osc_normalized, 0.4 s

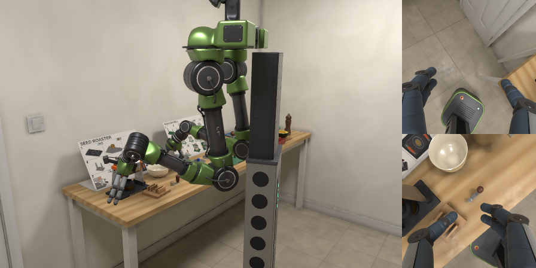R 429 -308 963, 21 -28 -94, -85 -53 -3, 41, tips 0 -30 145, 12 29 147, -12 29 147. L 402 322 1053, 40 12 -91, 49 -87 10, 118, tips 0 68 145, 12 -67 147, -12 -67 147. Base. Camera -261 1308 1560, 30 -92 -24, -95 -31 0

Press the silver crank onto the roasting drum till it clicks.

[0.108, -0.001, -0.397, -0.007, 0.090, -0.462, 0.34, 0.000, 0.000, 0.000, 0.000, 0.000, 0.000, 0.000, 0.000, 0.000, 0.003, -0.001, -0.001, 0.000, 0.000, 0.000, -0.87, 0.000, 0.000, 0.000, 0.000, 0.000, 0.000, 0.000, 0.000, 0.000, 0.000, 0.000, 0.000]
